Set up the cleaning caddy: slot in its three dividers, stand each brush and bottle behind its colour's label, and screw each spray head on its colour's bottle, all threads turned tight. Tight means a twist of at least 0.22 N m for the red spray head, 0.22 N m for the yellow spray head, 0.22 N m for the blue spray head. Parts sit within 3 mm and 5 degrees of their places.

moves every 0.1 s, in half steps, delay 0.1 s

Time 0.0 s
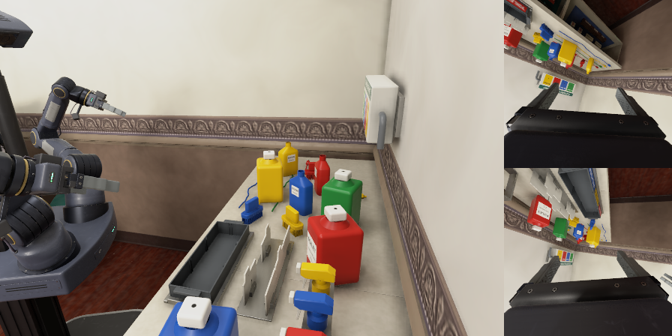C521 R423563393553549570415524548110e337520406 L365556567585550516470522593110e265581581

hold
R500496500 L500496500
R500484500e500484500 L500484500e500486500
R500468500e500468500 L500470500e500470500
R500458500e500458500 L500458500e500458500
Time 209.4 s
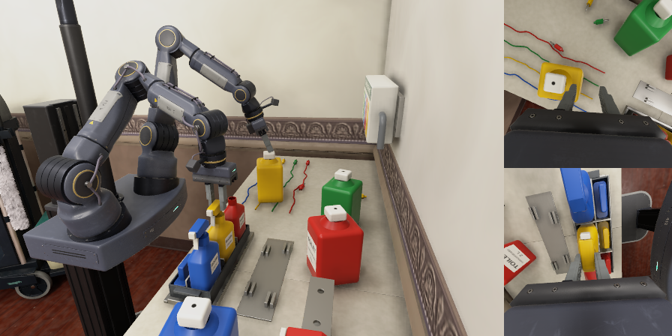C521 R475601438500600500406500535023e416517483 L515588530537593503509500400043e430490543

R497498499500492500500
R498498501500486500500
R498498501500484500500
R498498501500486500523
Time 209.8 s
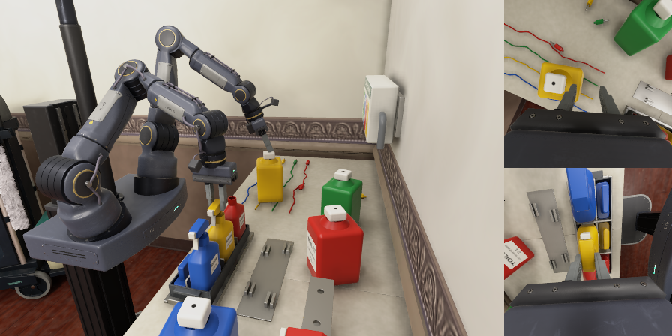C521 R475601438500600500404500528023e416516482 L515588530537593503509500400043e430490543

hold
hold
hold
hold
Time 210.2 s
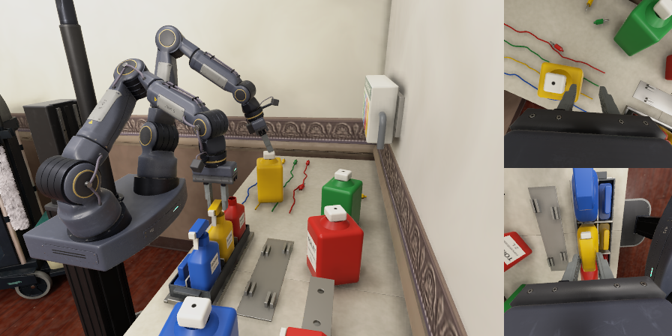C521 R475601438500600500403500524038e415516482 L515588530537593503509500400043e430490543

hold
hold
R496488500
R497472497
R500456494501498497500
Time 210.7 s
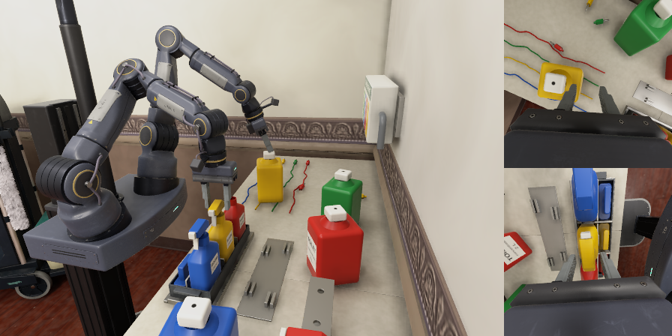C521 R475600438500600500403500524046e415515481 L515588530537593503509500400043e430490543

R502448489501496497500e490484489
R512456464499492498500
R526472437499486496500
R538484411498480494500
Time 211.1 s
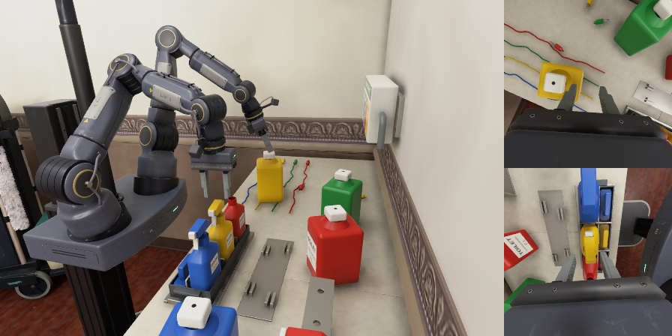C521 R476590435501600500402501521046e414512478 L515588530537593503509500400043e430490543

R542494401497474492509
R545502396494466489500e559486434
R544504399493460488500e552488432
R541504404491456486500e542486429
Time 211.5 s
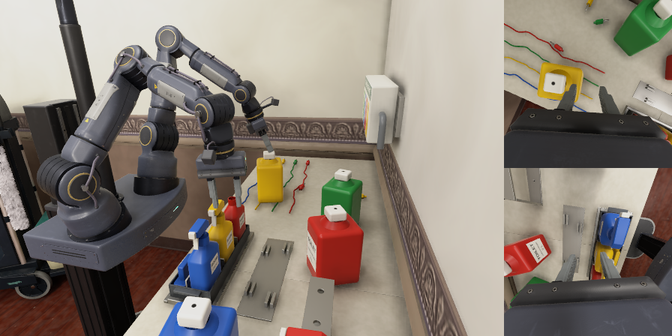C521 R486589415506600498400506501046e425507465 L515588529537593503509500400043e430490543

R540502411491452486500e533486428
R540502413488448485500
R538502413486446486500
R537502416483446487500
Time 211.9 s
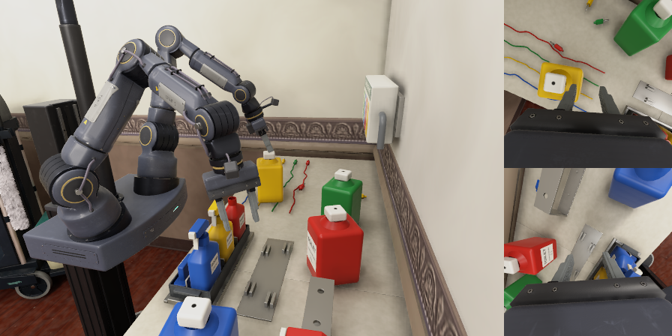C521 R495590395517598496407515465055e433504449 L515588530537593503509500400043e430490543

R537502416482446485500
R539502415480448486500
R540502413481450488500
R540502411479452489500e524514425
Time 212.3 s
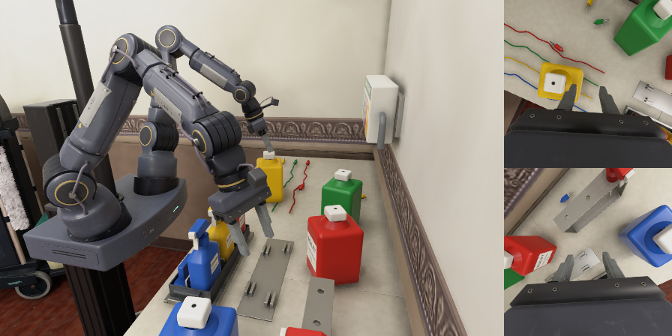C521 R504591376529595492430516430055e437503432 L515588529537593503509500400043e430490543

R540502406479456489500
R543502403481462490500
R544504400484468491500
R544508400485474493500
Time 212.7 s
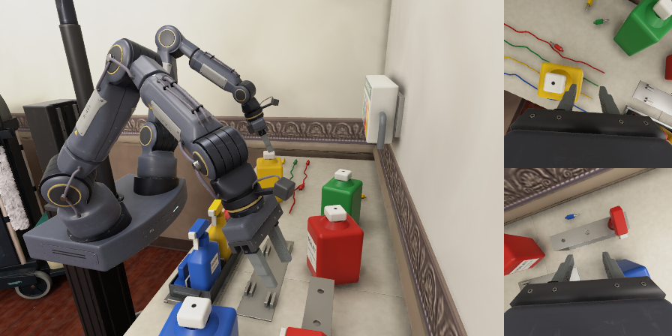C521 R513591356539592490458508410055e441506415 L515588529537593503509500400043e430490543

R541510408490482495500
R531512427492488496500
R521514452495492498500e522540466
R511512477
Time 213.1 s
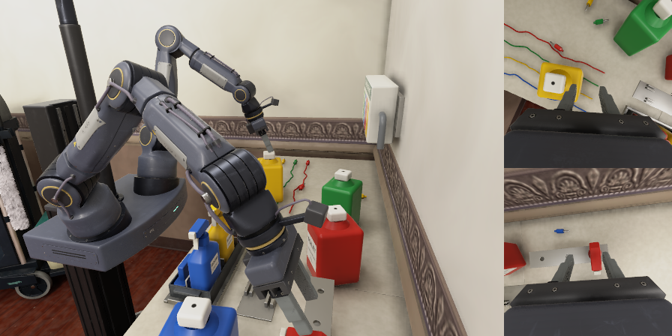C521 R522594336544589488472501404055e447517399 L515588529537593503509500400043e430490543

R504510492499498498500
R499504498499500498500
R498500501
hold
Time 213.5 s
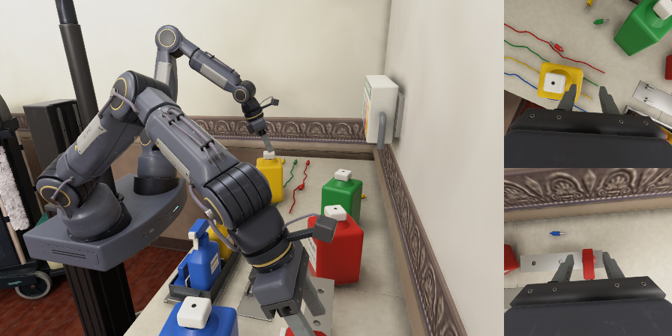C521 R524596333545589488474500403055e449520397 L515588529537593503509500400043e430490543

R498500501
hold
hold
hold
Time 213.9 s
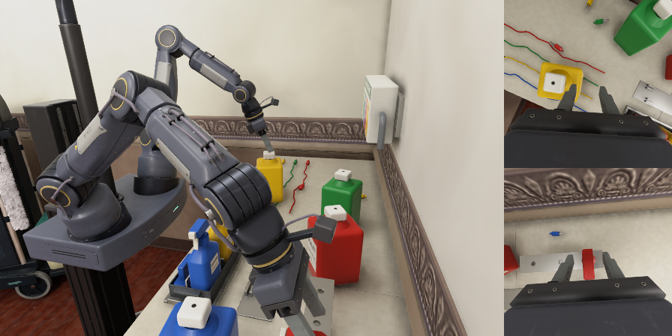C521 R524596333545589488474500404055e449520397 L515588529537593503509500400043e430490543

hold
R499498503
hold
hold
R496498501
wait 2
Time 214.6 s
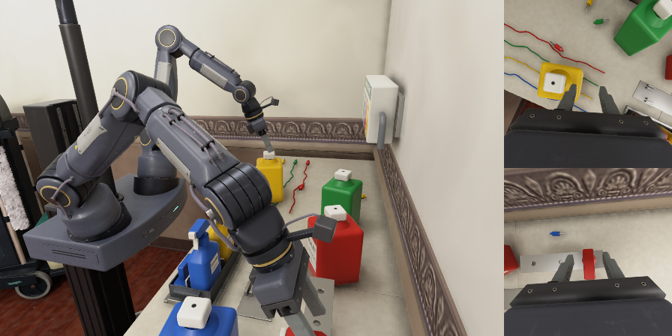C521 R524596333545589488474500404055e449520397 L515588529537593503509500400043e430490543

R498506501
R496516501
R496528501
R496532501497502499500
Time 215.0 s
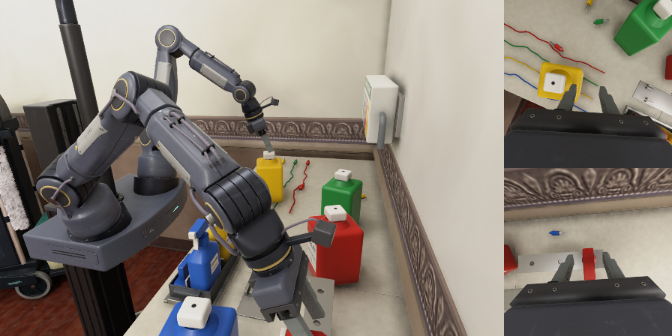C521 R524599333545589488474500403055e449520397 L515588529537593503509500400043e430490543

R496528501
R499522503500500500460
R498510501500500500460
R497502499500500500460
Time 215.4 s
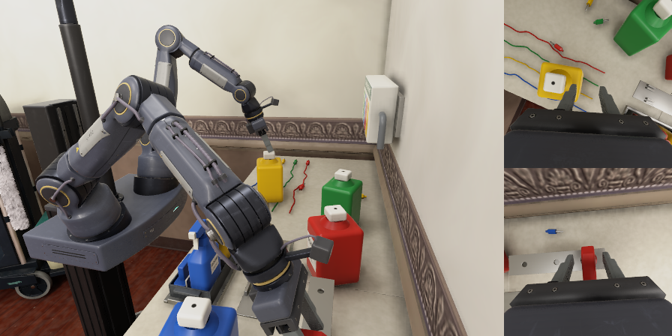C521 R524605333545588487473500404055e451522396 L515588529537593503509500400043e430490543

hold
R498498501500500500460
R498498501500500500463
hold
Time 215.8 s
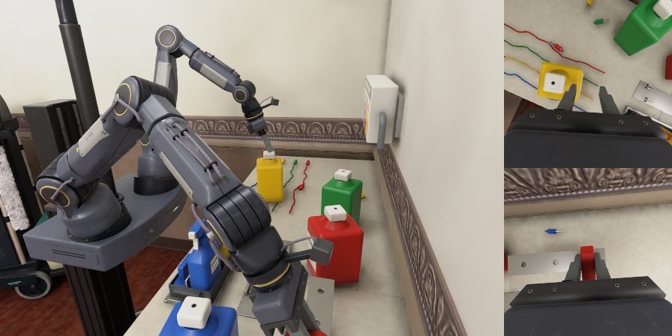C521 R524605333545588487473500404024e451522396 L515588529537593503509500400043e430490543

hold
R498496501
R498484501
R498466501
R498438501
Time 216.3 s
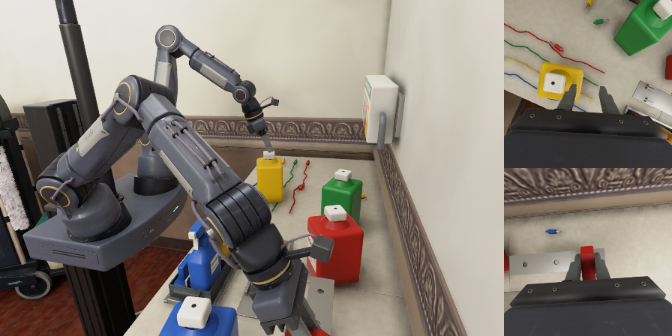C521 R524603333545588487473500404023e450522396 L515588529537593503509500400043e430490543

R499416503e488478513
R498402501e485478512
R498400501e486480507
R498402501e484482504
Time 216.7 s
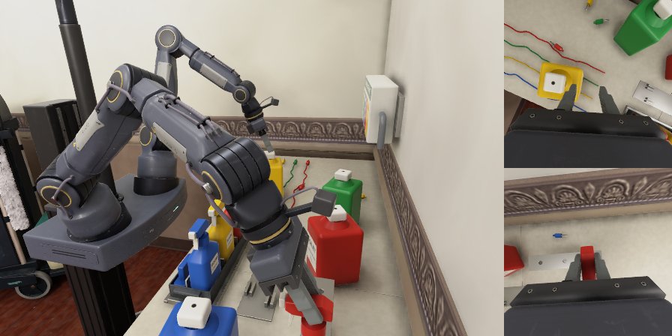C521 R524585333545588487473499404023e447517399 L515588529537593503509500400043e430490543

R496410506500498500500e486484503
R489430528500494500500
R482448556500490500500
R474464586500486500500
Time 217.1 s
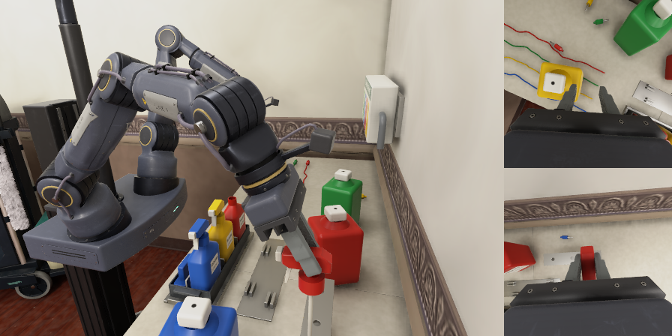C521 R522568337545589488476499403023e443512401 L515588529537593504509500400043e430490543

R467474608500480500500
R463482618500474500500
R463488618500470500500e436454547
R463490618502464499500e438462536
